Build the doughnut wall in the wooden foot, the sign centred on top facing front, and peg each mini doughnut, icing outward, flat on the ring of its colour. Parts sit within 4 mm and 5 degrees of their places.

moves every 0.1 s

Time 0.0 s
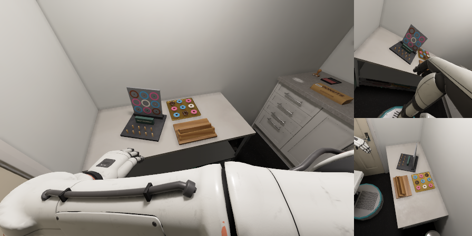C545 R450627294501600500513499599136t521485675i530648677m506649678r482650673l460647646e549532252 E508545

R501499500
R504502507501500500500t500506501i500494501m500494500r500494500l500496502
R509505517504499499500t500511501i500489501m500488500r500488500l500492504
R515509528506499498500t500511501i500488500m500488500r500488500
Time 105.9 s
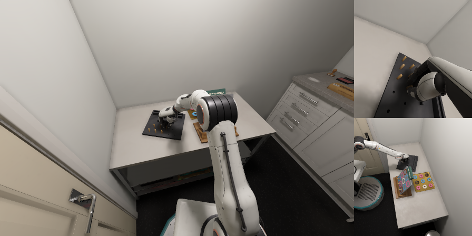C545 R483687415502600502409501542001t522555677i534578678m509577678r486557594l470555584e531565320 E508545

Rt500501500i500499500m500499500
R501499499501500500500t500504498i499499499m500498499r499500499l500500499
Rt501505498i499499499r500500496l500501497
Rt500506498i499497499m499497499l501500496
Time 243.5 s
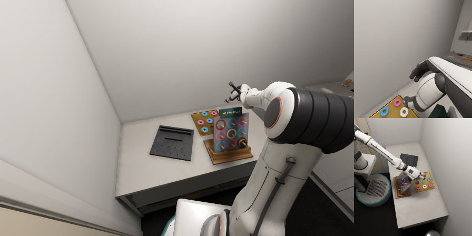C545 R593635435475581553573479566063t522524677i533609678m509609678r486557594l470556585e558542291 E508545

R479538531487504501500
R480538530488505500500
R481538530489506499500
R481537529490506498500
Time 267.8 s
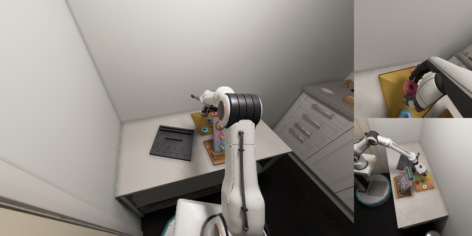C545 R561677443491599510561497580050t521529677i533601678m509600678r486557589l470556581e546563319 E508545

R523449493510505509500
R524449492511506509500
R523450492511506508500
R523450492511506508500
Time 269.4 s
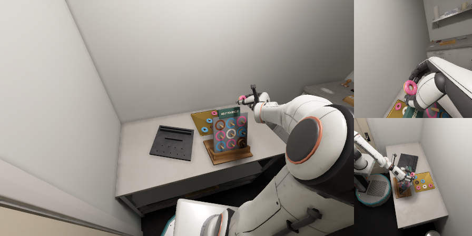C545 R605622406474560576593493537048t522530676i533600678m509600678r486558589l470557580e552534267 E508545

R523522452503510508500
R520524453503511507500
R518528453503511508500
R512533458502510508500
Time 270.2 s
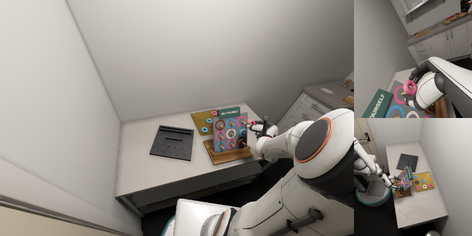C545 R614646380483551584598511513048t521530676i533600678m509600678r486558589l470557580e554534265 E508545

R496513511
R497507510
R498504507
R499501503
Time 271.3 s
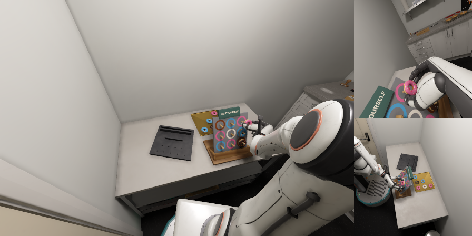C545 R613650385483551584598511513048t522530676i533600678m509600678r486558589l470557580e557535271 E508545

R496505509
R497505509
R497506509
R497506511
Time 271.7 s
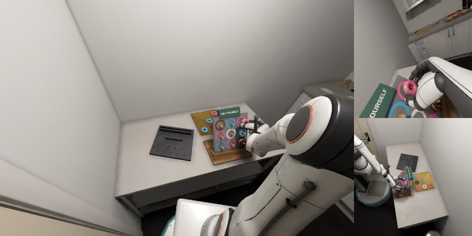C545 R611653389483551584598511513048t522530676i533600678m509600678r486558589l470557580e558537275 E508545

R497506511
R497507508
R498505506
R499503504
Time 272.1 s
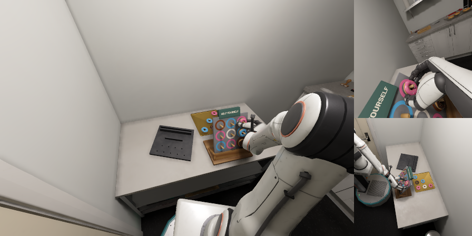C545 R610655393483551584598511514048t522530676i533600678m509600678r486558589l470557580e560538280 E508545

R499501503
hold
hold
R500501500
hold
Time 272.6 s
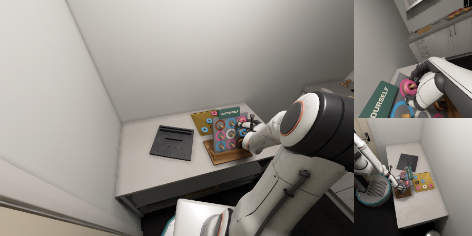C545 R610656394482551584598511514048t521530676i533600678m509600678r486558589l470557580e560539281 E508545

R500500500500501500500
hold
hold
hold
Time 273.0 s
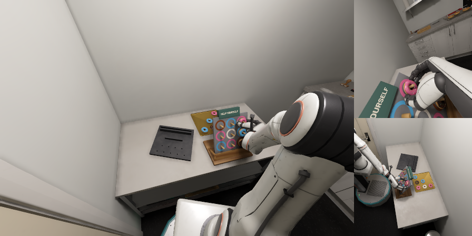C545 R610656394483551584598512513048t521530676i533600678m509600678r486558589l470557580e560539281 E508545

hold
hold
hold
hold
hold
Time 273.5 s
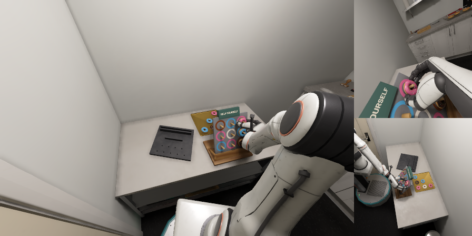C545 R610656394483551584598512513048t521530676i533600678m509600678r486558589l470557580e560539281 E508545

hold
hold
hold
hold
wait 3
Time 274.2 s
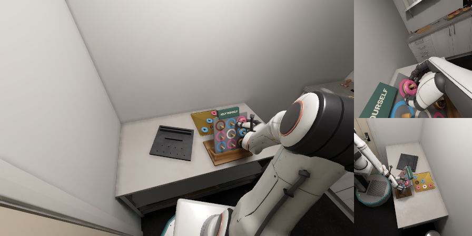C545 R610656394483551584598512513048t522530676i533600678m509600678r486558589l470557580e560539281 E508545

hold
hold
hold
hold
hold
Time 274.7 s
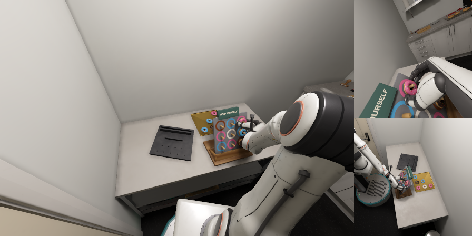C545 R610656394483551584598512513048t522530676i533600678m509600678r486558589l470557580e560539281 E508545

hold
hold
hold
hold
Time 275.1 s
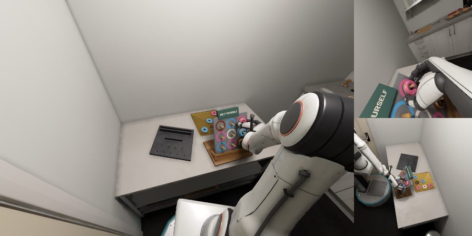C545 R610656394483551584598512513048t522530676i533600678m509600678r486558589l470557580e560539281 E508545

hold
hold
hold
hold
hold
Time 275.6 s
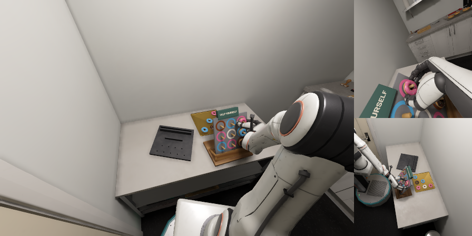C545 R610656394483551584598512513048t521530676i533600678m509600678r486558589l470557580e560539281 E508545

hold
hold
hold
hold
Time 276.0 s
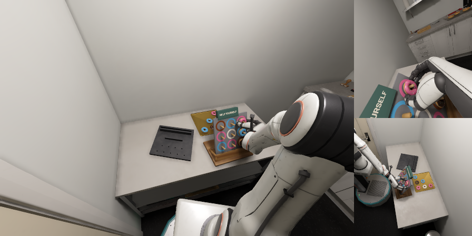C545 R610656394483551584598512513048t521530676i533600678m509600678r486558589l470557580e560539281 E508545

hold
hold
hold
hold
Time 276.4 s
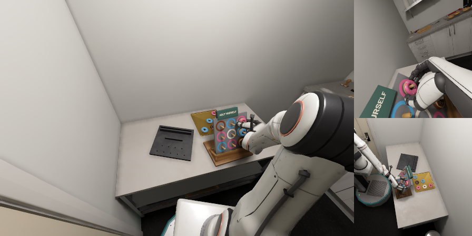C545 R610656394483551584598512513048t521530676i533600678m509600678r486558589l470557580e560539281 E508545

hold
hold
hold
hold
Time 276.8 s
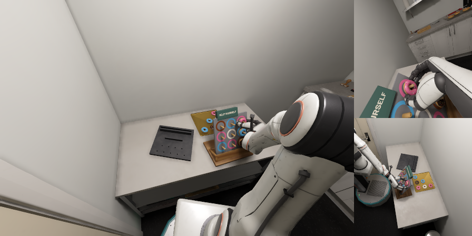C545 R610656394483551584598512513048t521530676i533600678m509600678r486558589l470557580e560539281 E508545

hold
hold
hold
Rm500499500
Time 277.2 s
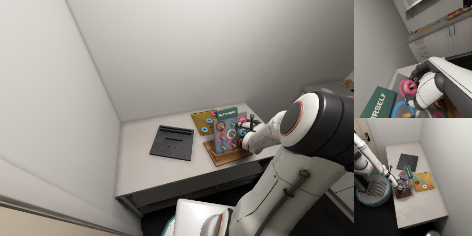C545 R610656394483551584598512513048t521530676i533600678m509600678r486558589l470557580e560539281 E508545

Rt500501500
Rt500499500m500501500
Ri500501500
Rt500498500i500502500m500502500
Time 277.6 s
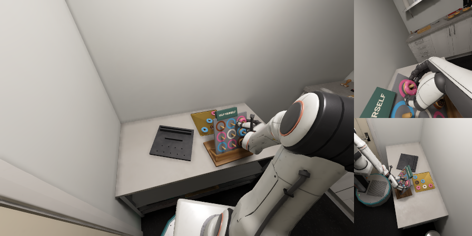C545 R610656394483551584598512513050t521530676i533601678m509601678r486558589l470557580e560539281 E508545

Rt500497500i500503500m500503500
Rt500495500i500505500m500504500
Rt500493500i500506500m500506500r500500502l500499502
Rt500492500m500505500r500500503
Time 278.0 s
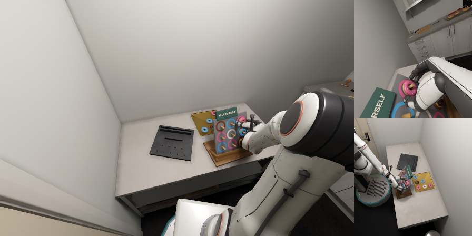C545 R610656394483551584598512513060t521526676i533607678m509607678r486557590l470556582e560539281 E508545

Rt500493501r500500503l500500503
R499500501t500494501r500500503l500500502
hold
R499500501
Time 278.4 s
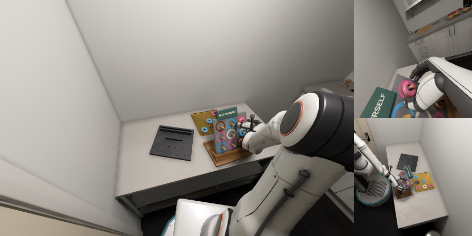C545 R610656394483551584598512513065t521522677i533608678m509608678r486557594l469556584e560539281 E508545

Rl501500501
R499500500
R501496494t500497500
R503491485t500498500
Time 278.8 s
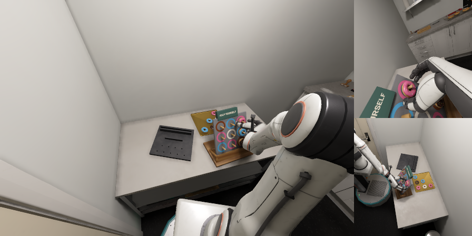C545 R611655392483551584598512513067t521520677i533608678m509608678r486557594l470556585e560538280 E508545

R504487479t500503500
R504486478t500504500
R504488481t500504500
R503491486
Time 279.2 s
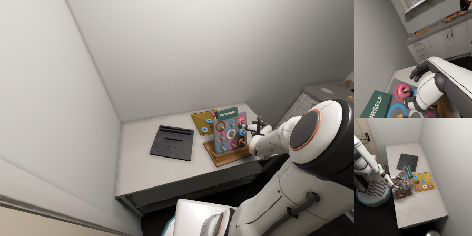C545 R613650384483551584599511513064t521523677i533608678m509608678r486557594l470556585e556535271 E508545

R502494491
R502496494
R501497496
hold
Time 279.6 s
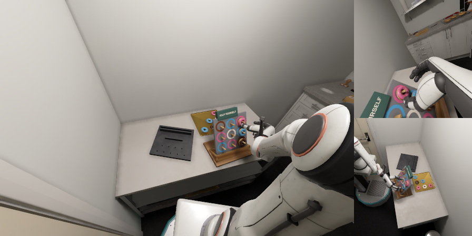C545 R613648381483551584599511513063t521524677i533608678m509608678r486557594l470556585e555534268 E508545

hold
hold
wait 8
R512499505499501501500
R526499510498503502500
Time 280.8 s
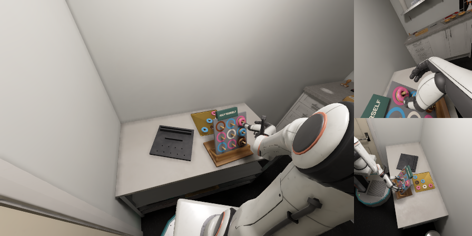C545 R617648383484552584599512512063t521524677i533608678m509608678r486557594l470556585e556535269 E508545

R539499515497504503500
R546498518497505503500
R550497519497506503500
R551497519496507503500
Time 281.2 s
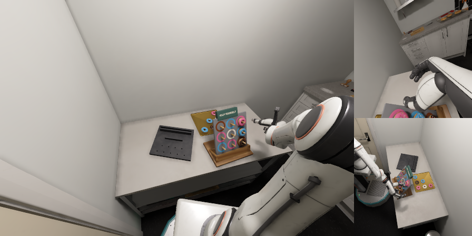C545 R636648391486555583598518504063t521524677i533608678m509608678r486557594l470556585e563538276 E508545

R550497519496506502500
R550497519496506502500
R550498520496506502500
R549498522496506502500
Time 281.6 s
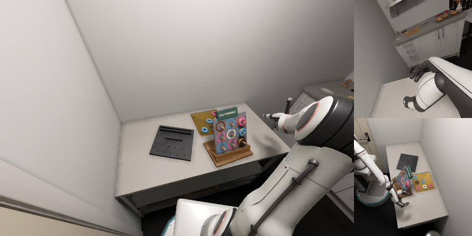C545 R657648400491560580597522495063t521524677i533608678m509608678r486557594l470556585e573544285 E508545

R547500525495505502500
R544502529494505502500
R537506534493505503500
R526511539492505504500
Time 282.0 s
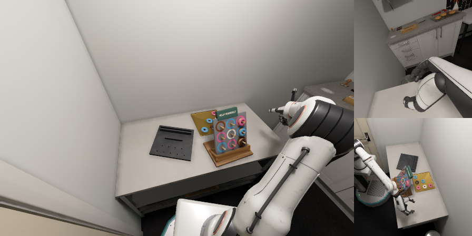C545 R674652414492567574596526487063t521524677i533608678m509608678r486557594l470556585e583555297 E508545

R506517543490503503500
R488521544489502503500
R472522541490501503500
R463522537492500502500
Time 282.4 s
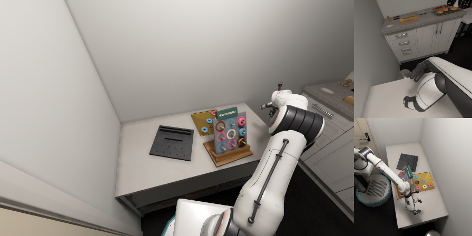C545 R668662431489577563594529481063t521524677i533608678m509608678r486557594l470556585e586571311 E508545

R458522531492500501500
R456521528492499501500
R453520525492499502500
R452519521492500502500
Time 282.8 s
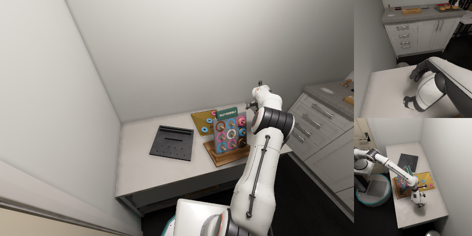C545 R649672443487584553593528477063t521524677i533608678m509608678r486557594l470556585e580580322 E508545

R449518516491500501500
R448517512491501501500
R446514506491501501500
R444513502490501501500
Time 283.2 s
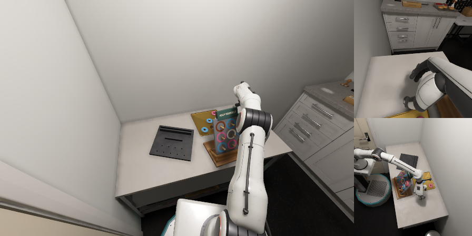C545 R626679446487590541593525472063t521524677i533608678m509608678r486557594l470556585e571587329 E508545

R446510496490502500500
R446509492489502500500
R446507487489502500500
R447506483489502500500
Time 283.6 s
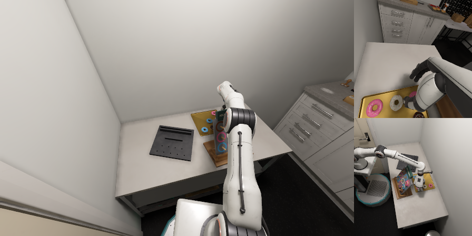C545 R603683442490596527592520465063t521524677i533608678m509608678r486557594l470556585e561589333 E508545

R448504480489502499500
R448503478489502499500
R448503477489502498500
R449503476490502497500
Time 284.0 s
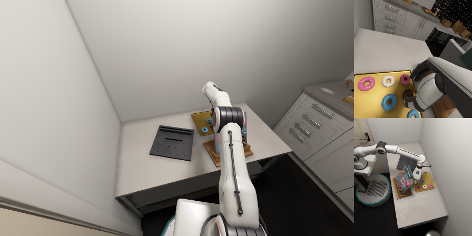C545 R582685433494599513591510459063t521524677i533608678m509608678r486557594l470556585e550588334 E508545

R448503476490502497500
R450505477491502497500
R460514482493501498500
R474523487495501498500
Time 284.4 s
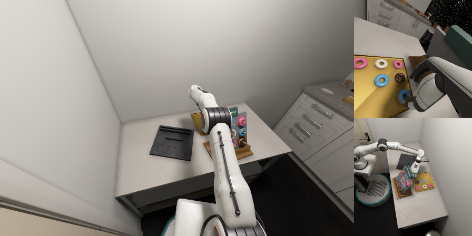C545 R563689424500600502590501456063t521524677i533608678m509608678r486557594l470556585e539589335 E508545

R487525492
R495520497498500501500
R501514498
R502510498
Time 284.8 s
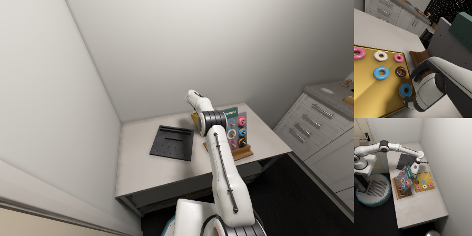C545 R561698422500600500590500456063t521524677i533608678m509608678r486557594l470556585e537595336 E508545

R501504499
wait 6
R501499499
hold
R501499498
R501499498
